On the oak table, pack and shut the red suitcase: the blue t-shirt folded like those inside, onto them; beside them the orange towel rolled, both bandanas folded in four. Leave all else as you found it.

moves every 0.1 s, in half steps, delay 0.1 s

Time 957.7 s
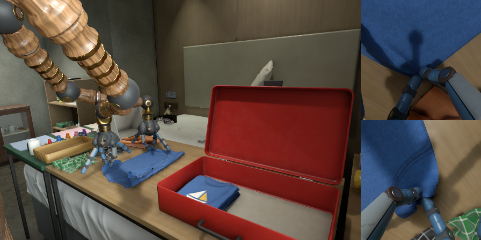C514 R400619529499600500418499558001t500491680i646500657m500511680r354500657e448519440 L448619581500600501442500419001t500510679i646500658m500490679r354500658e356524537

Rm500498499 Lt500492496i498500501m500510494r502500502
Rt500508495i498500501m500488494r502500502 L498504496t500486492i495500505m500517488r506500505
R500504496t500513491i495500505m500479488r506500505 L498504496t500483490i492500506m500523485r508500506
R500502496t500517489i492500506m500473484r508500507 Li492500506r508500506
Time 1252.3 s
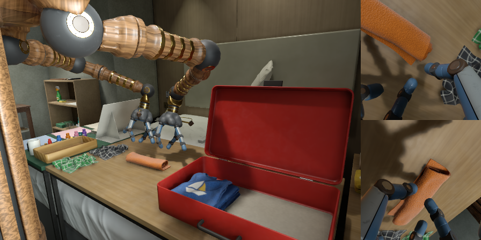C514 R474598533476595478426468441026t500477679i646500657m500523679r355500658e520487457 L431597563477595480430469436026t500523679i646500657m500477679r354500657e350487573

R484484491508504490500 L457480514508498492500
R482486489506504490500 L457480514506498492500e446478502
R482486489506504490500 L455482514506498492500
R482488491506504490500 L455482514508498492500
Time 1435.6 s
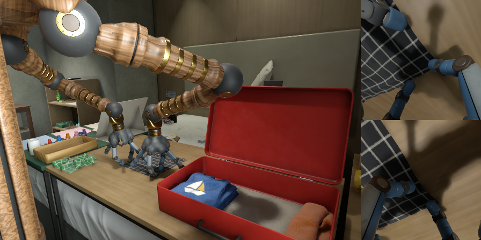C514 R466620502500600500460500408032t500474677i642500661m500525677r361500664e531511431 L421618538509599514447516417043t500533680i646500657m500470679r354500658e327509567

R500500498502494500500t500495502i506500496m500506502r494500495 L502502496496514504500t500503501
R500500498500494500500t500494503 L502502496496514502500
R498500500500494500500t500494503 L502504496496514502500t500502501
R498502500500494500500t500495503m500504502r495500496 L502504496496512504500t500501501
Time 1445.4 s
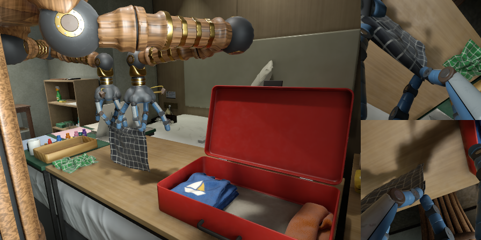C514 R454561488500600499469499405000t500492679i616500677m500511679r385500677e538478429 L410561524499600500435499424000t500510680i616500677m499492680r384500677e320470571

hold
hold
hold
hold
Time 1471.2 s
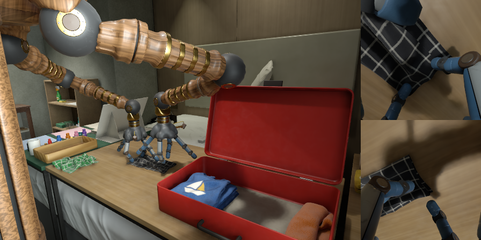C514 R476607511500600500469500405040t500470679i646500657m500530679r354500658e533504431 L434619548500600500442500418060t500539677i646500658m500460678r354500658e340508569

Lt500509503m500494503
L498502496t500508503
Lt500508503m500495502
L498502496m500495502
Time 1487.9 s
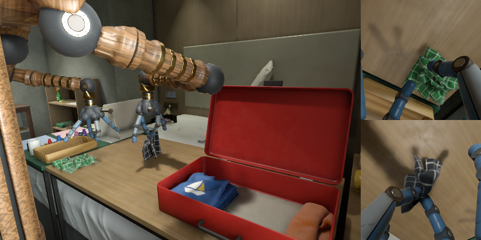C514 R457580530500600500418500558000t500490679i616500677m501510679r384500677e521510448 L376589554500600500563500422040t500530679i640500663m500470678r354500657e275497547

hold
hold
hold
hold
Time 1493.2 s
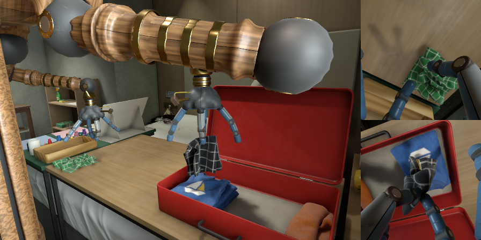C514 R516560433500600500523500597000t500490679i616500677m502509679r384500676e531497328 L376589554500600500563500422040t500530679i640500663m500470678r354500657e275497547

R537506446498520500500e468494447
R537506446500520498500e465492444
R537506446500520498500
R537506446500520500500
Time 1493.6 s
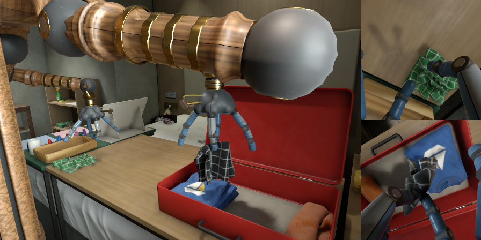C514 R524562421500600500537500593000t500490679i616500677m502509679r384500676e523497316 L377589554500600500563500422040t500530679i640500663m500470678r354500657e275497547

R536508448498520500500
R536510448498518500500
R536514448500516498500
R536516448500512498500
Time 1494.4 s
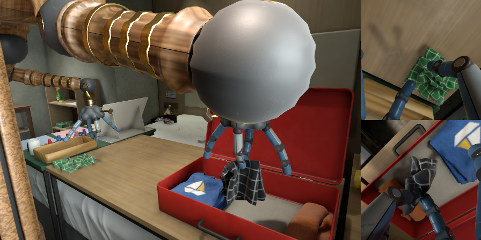C514 R541570399500600500556500583000t500490679i616500677m503509679r384500676e508499300 L377589554500600500563500422040t500530679i640500663m500470678r354500657e275497547

R519550475500508498500
R511558488
R504556498r501500501
R500548502
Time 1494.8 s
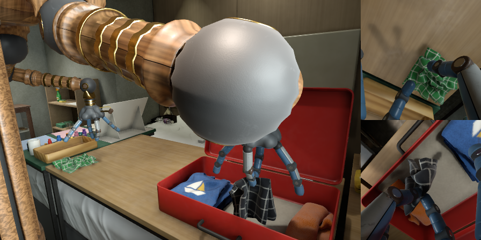C514 R545582395500600500560500580000t500490679i616500677m503509679r384500677e505505299 L377589554500600500563500422040t500530679i640500663m500470678r354500657e275497547

R498536502500502500500
R498524500
R498512498
hold
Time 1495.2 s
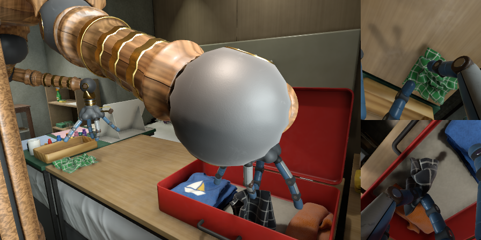C514 R545589395500600500560501580000t500490679i616500677m503509679r385500677e504509300 L377589554500600500563500422040t500530679i640500663m500470678r354500657e275497547

hold
hold
hold
R498498500
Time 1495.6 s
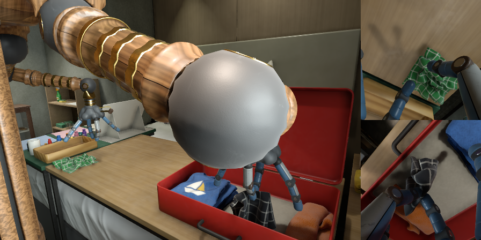C514 R545589395500600500560500580000t500490679i616500677m503509679r385500677e504509300 L377589554500600500563500422040t500530679i640500663m500470678r354500657e275497547

R498498502
hold
hold
hold
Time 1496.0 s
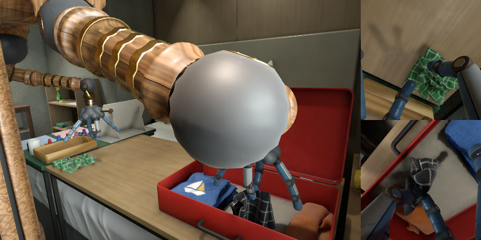C514 R545589396500600500560500580000t500490679i616500677m503509679r385500677e504509301 L377589554500600500563500422040t500530679i640500663m500470678r354500657e275497547

hold
R500502500
R500504502
R502510504
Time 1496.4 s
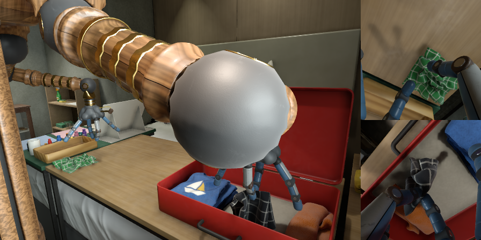C514 R545590396500600500560500580000t500490679i616500677m503509679r385500677e504509301 L377589554500600500563500422040t500530679i640500663m500470678r354500657e275497547

R506514508e510504508
R507514512500502500500e512506511
R509512512e513508515
R511510515500502500500e513508515
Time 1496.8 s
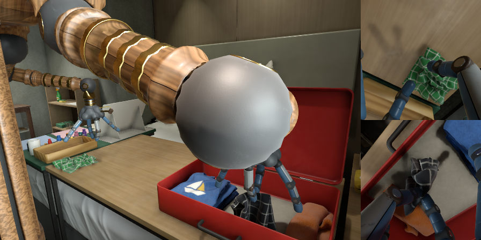C514 R547593398500600500561500579000t500490679i616500677m503509679r385500677e507511303 L377589554500600500563500422040t500530679i640500663m500470678r354500657e275497547

R513506517e515506515
R513502519e517506517
R513500519500500498500e517504517
R513500519e517502517
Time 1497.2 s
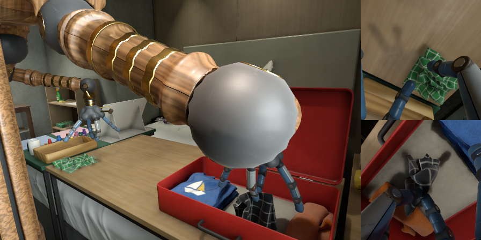C514 R550594402500600500562500579000t500490679i616500677m503509679r385500677e510512307 L377589554500600500563500422040t500530679i640500663m500470678r354500657e275497547

R515500519
R515500519
R513500519
R513502517
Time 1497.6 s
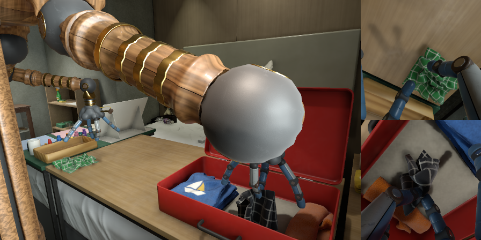C514 R554595407500600500562500579000t500490679i616500677m503509679r385500677e514513311 L377589554500600500563500422040t500530679i640500663m500470678r354500657e275497547

R513500519
R513500519
R515500517
R515500519
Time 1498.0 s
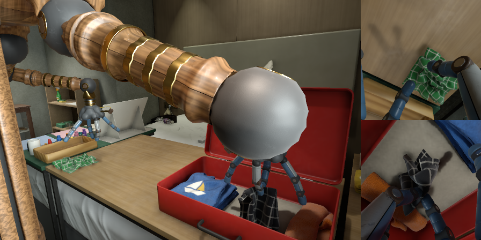C514 R557595411500600500562500579000t500490679i616500677m503509679r385500677e517513316 L377589554500600500563500422040t500530679i640500663m500470678r354500657e275497547

R515500519
R513502519
R513502517
R513500515
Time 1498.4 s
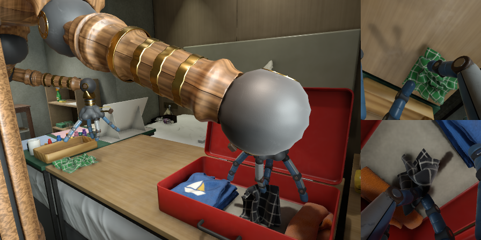C514 R561596415500600500562500579000t500490679i616500677m503509679r385500677e520514320 L377589554500600500563500422040t500530679i640500663m500470678r354500657e275497547

R511500515e513496517
R508500510e511496513
R506498506
hold
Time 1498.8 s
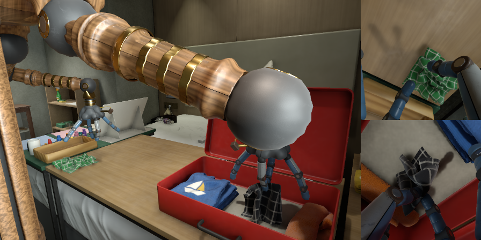C514 R563596418500600500562500579000t500490679i616500677m503509679r385500677e523514323 L377589554500600500563500422040t500530679i640500663m500470678r354500657e275497547

hold
hold
R498500500
hold
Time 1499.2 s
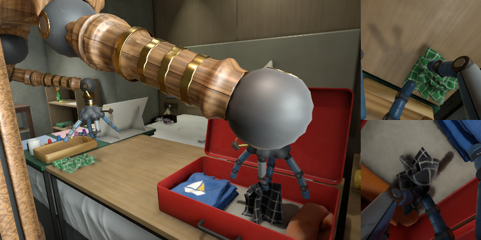C514 R563596418500600500562500579000t500490679i616500677m503509679r385500677e523514323 L377589554500600500563500422040t500530679i640500663m500470678r354500657e275497547

R498500500
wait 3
R500500502502500500500
R502500504
R506500506504502500500
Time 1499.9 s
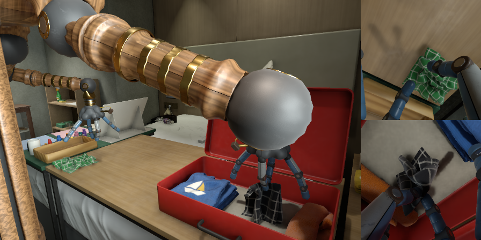C514 R564597419500600501562499579000t500490679i616500677m503509679r385500677e523514323 L377589554500600500563500422040t500530679i640500663m500470678r354500657e275497547

R510500510506502500500
R511502513506500502500
R511504515506500502500
R511506515506502500500
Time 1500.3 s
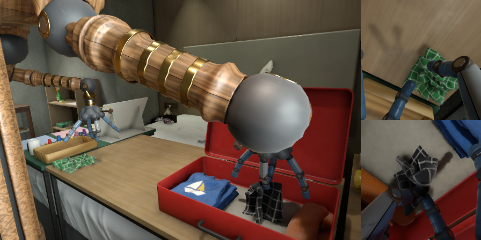C514 R566597422499600504562497578000t500490679i616500677m503509679r385500677e523516325 L377589554500600500563500422040t500530679i640500663m500470678r354500657e275497547

R513506513506502498500
R513504513506502500500
R511506515508500500500
R511508515508500500500
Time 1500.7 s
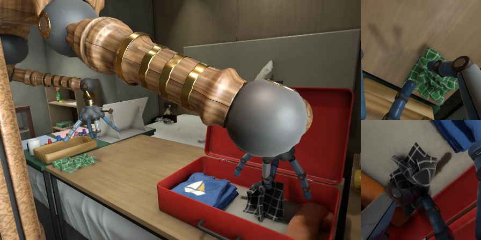C514 R569599425498600509563494577000t500490679i616500677m503509679r385500677e523518326 L377589554500600500563500422040t500530679i640500663m500470678r354500657e275497547

R509510512506500500500
R510508510506500498500
R508508510506500498500e504502508
R504506506e504500506
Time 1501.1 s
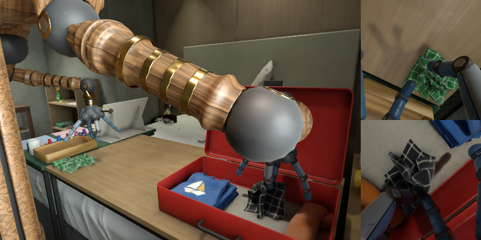C514 R572601428498599513563491577000t500490679i616500677m503509679r385500677e523520328 L377589554500600500563500422040t500530679i640500663m500470678r354500657e275497547

R502504504502500500500
R500500500502500500500
R500498500
hold
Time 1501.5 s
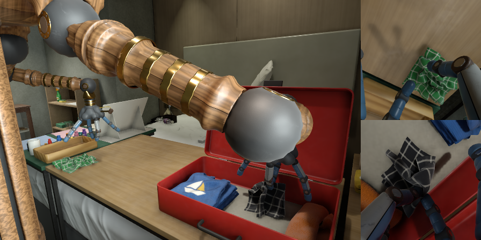C514 R572602429498599515563490577000t500490679i616500677m503509679r385500677e523521328 L377589554500600500563500422040t500530679i640500663m500470678r354500657e275497547

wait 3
R498498498
R498496496
hold
hold
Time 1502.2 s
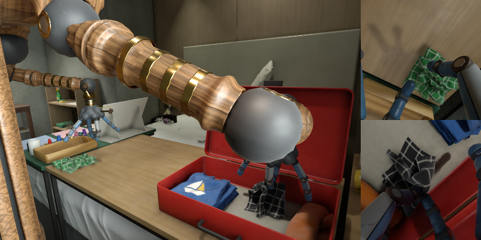C514 R572602429498599515563489577000t500490679i616500677m503509679r385500677e523521328 L377589554500600500563500422040t500530679i640500663m500470678r354500657e275497547

hold
Rt500516490i502500499m497477484r497500498
Rt500504495i514500493m497492492r485500492
Rt500489499i524500486m497510499r478500487
Rt500484501i521500486m497516501r476500484
Rt500484502i514500489m498518503r483500487
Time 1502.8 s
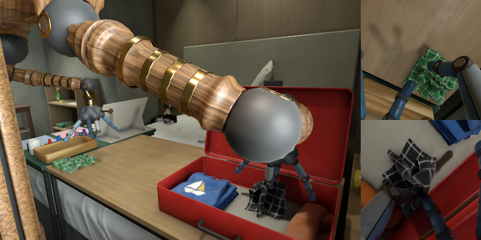C514 R572602429498599515563489577008t500485677i634500667m500512676r368500668e523521328 L377589554500600500563500422040t500530679i640500663m500470678r354500657e275497547

Rt500493501i509500492m500510502
Ri506500495
Rr498500499
hold
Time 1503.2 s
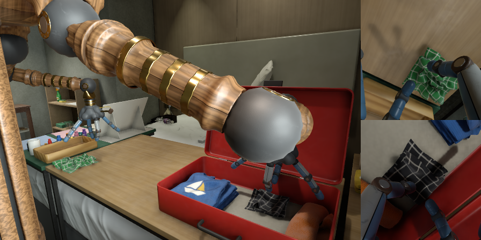C514 R572602429498599515563489577033t500474679i646500658m500526679r355500658e523521328 L377589554500600500563500422040t500530679i640500663m500470678r354500657e275497547

hold
hold
R496498498
hold
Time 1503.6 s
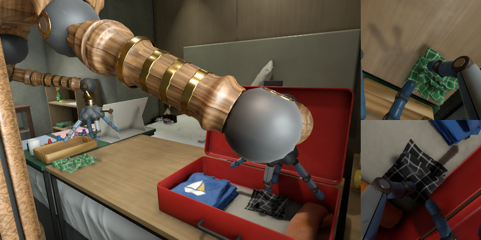C514 R572602429498599515563489577033t500474679i646500657m500526679r354500657e523521328 L377589554500600500563500422040t500530679i640500663m500470678r354500657e275497547

R496496498
R496496496
hold
R496496498
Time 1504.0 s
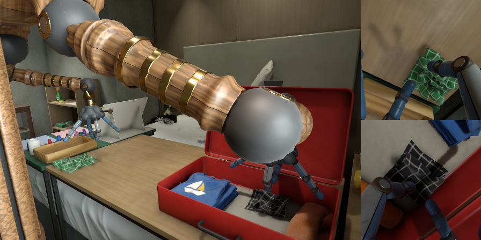C514 R572601428498599515563489577033t500474679i646500657m500526679r354500657e522521327 L377589554500600500563500422040t500530679i640500663m500470678r354500657e275497547

R496496498
hold
R498498498
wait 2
R496490498498500500500
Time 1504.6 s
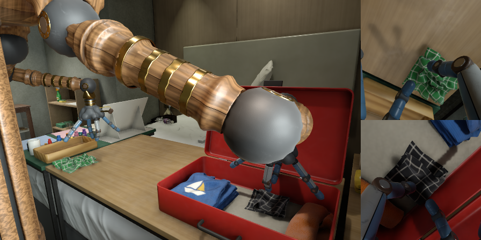C514 R572601428498599515563489577033t500474679i646500657m500526679r354500657e522520327 L377589554500600500563500422040t500530679i640500663m500470678r354500657e275497547

R494482498494498502500
R490474496490498502500
R486468493488498501500
R480462489488498501500
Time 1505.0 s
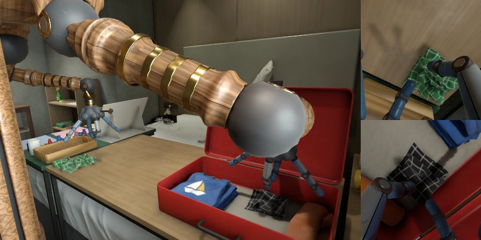C514 R570597427497600510562494578033t500474679i646500657m500526679r354500657e525516328 L377589554500600500563500422040t500530679i640500663m500470678r354500657e275497547

R475460487488496501500
R471460485492494500500
R467464484494494498500e503474488
R465468484496496498500e499476484
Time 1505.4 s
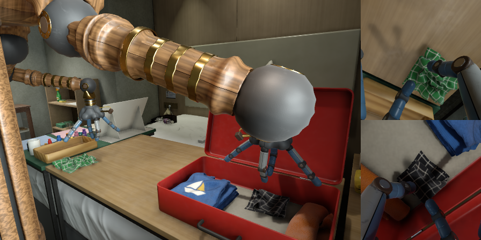C514 R565589424498600502560499580033t500474679i646500657m500526679r354500657e526511326 L377589554500600500563500422040t500530679i640500663m500470678r354500657e275497547

R463472484498496498500
R465476484498496498500
R467480486498496500500
R474486489498496500500
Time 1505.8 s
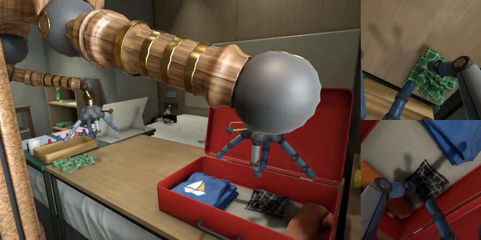C514 R557583421500600501557499582033t500474679i646500657m500526679r354500657e524508321 L377589554500600500563500422040t500530679i640500663m500470678r354500657e275497547

R482492491
R490496496
R496498498
hold
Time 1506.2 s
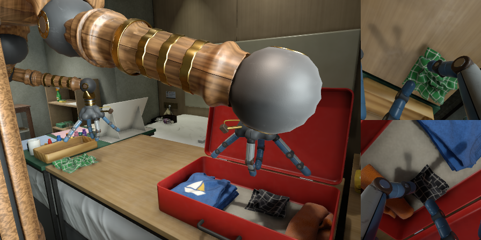C514 R554582419500600500556500583033t500474679i646500657m500526679r354500657e523507320 L377589554500600500563500422040t500530679i640500663m500470678r354500657e275497547

hold
R490494506500498500500t500497500m500504500
R479490515500496500500
R467484527500494500500t500497500
R454480534500490500500e519492523
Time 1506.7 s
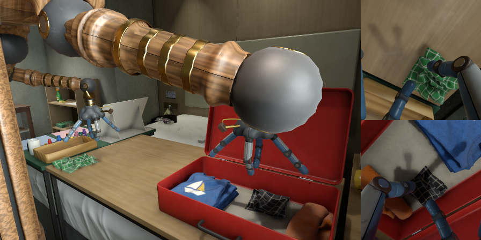C514 R551580422500600500554500584038t500471679i646500657m500529679r354500657e524507322 L377589554500600500563500422040t500530679i640500663m500470678r354500657e275497547

R446476542500488500500e523490527 L498500500502500500500
R442476545500488500500e524498537 L498500498504500502500
R440480547500488502500e526500543 L496500496506500506500
R438486549500486502500e528500547 L496500496506500508500
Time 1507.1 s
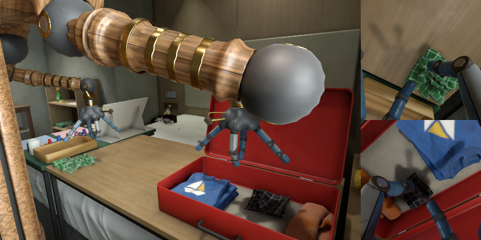C514 R539576431500600500547500588040t500470679i646500657m500530679r354500657e529506329 L376589554498600502563502422040t500530679i640500663m500470678r354500657e276496548

R438492549500486500500 L496502494508500510500
R438496549502484500500 L496504494507500512500
R438498551502482502500 L496506494507500512500
R438500551500482502500 L496508494509500512500
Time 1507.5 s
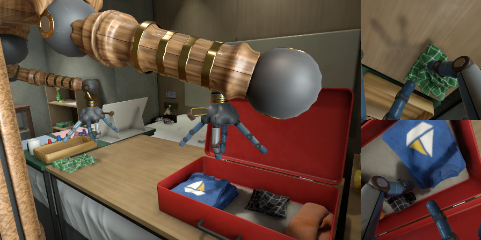C514 R526574443500600500536500593040t500470679i646500657m500530679r354500657e535508340 L375590553490599507563511423040t500530679i640500663m500470678r354500657e282496552

R438502551500484500500e525506569 L496510492510500510500
R438502551500484500500e523506571 L496510494510500510500
R438502551502482502500e517512573 L494510494509498512500
R438502551502482502500e515512575 L494512494509498512500
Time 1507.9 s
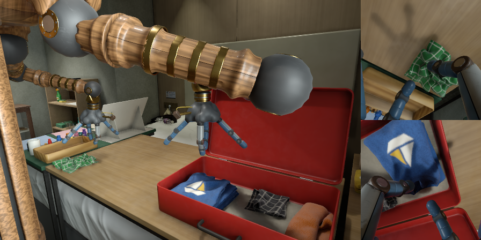C514 R512575454500600499524500597040t500470679i646500657m500530679r354500657e539510356 L374593552482597514561522424040t500530679i640500663m500470678r354500657e289497556

R438502549500484500500e514510579 L496516494509500512500
R438502549500484500500e512508581 L496516494507500512500
R438504549502482500500 L496516494508500510500
R436504547502482500500 L496516494510500510500
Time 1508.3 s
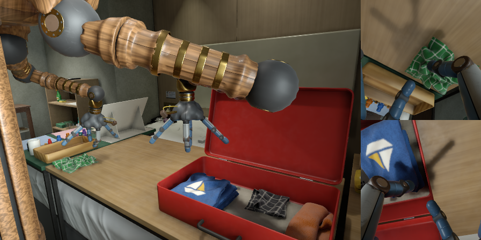C514 R499575466500600499511501599040t500470679i646500657m500530679r354500657e542511374 L373596551473594519559532426040t500530679i640500663m500470678r354500657e296500560

R432504543502482502500 L494518494509500512500
R432504541502482502500 L494520492509502512500e543512516
R432506539504480502500 L494524494508502510500e540514512
R430508535508480502500 L496528494506500508500e534520508
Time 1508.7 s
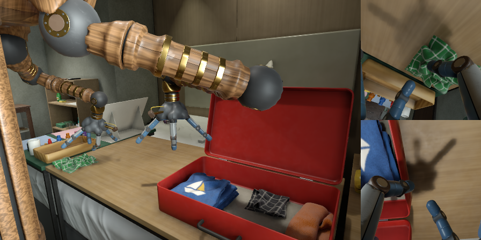C514 R484577476500600500497500600040t500470679i646500657m500530679r354500657e541514391 L372601551465590526555542428040t500530679i640500663m500470678r354500657e304503562

R429512531510482502500 L496530494506500508500
R427512527508482502500 L496528496506502508500
R425514523508482502500e486516553 L498530496504502506500
R425514521508482504500 L500530498502500504500
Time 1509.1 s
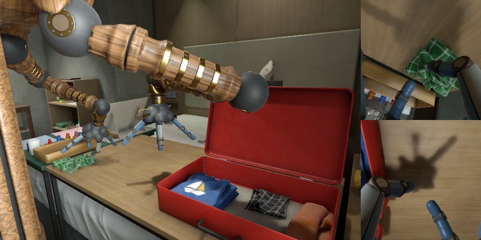C514 R468579483498600505482494598040t500470679i646500657m500530679r354500657e538518403 L371607550460587530552548430040t500530679i640500663m500470678r354500657e310508563

R425514519508482504500 L498526496
R425516515508482502500 L500522496
R425516515508482502500 L500516498
R423516513508482504500 L500510498
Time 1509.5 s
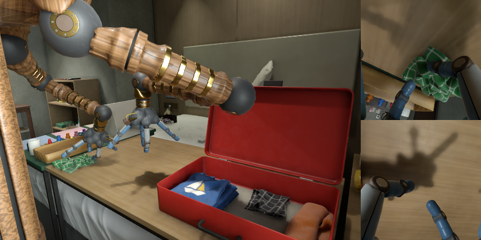C514 R451583488495599510469489594040t500470679i646500657m500530679r354500657e533523415 L371613550458586530552549430040t500530679i640500663m500470678r354500657e311511562

R423514513508482504500e474518547
R423514511510482502500e474514547
R424514509510484504500
R422512506510486506500
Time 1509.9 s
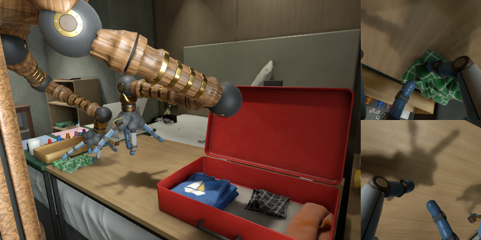C514 R434587491491599515457483589040t500470679i646500657m500530679r354500657e526527425 L371614550458586530552549430040t500530679i640500663m500470678r354500657e311512562

R422510504512486507500
R422512502512484507500
R424512501512484507500
R424510499512486507500e469520529
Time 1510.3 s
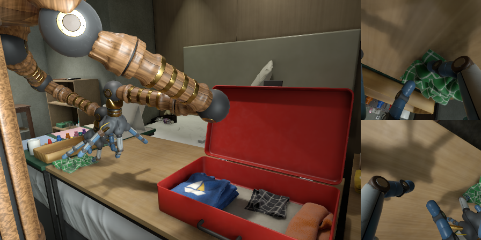C514 R417590493485597521448475581040t500470679i646500657m500530679r354500657e518533433 L371614550458586530552549430040t500530679i640500663m500470678r354500657e311512562

R428508497510488506500e469516529
R438508495508490504500
R454506496508492504500
R470504497506494502500
